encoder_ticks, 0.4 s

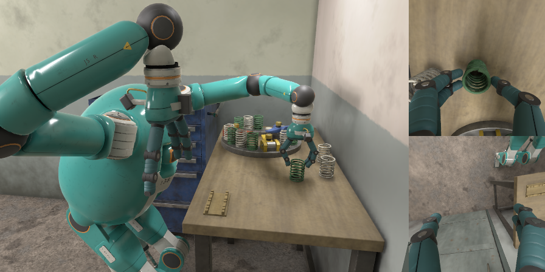R joints 109 120 -44 113 124 -115 -58, 328 -418 1069, 0 0 -100, 0 100 0, 126, tips 0 -75 146, 12 74 147, -12 74 147. L joints 119 59 -79 91 -81 89 -108, 562 148 868, 0 1 -100, -97 -25 0, 49, tips 0 33 145, 12 -33 147, -12 -32 146. Torso joints 352. Base. Camera 535 -867 1287, -28 91 -31, 96 29 -2
3286,3414,1548,3335,3459,738,1392,126,0,-75,146,12,74,147,-12,74,147,3402,2724,1153,3080,1122,3065,820,49,0,33,145,12,-33,147,-12,-32,146,352,0,0,2048

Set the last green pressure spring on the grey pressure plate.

3286,3414,1548,3335,3459,738,1391,126,0,-75,146,12,74,147,-12,74,147,3399,2723,1153,3079,1120,3063,821,52,0,36,146,12,-34,146,-12,-34,146,352,0,0,2048
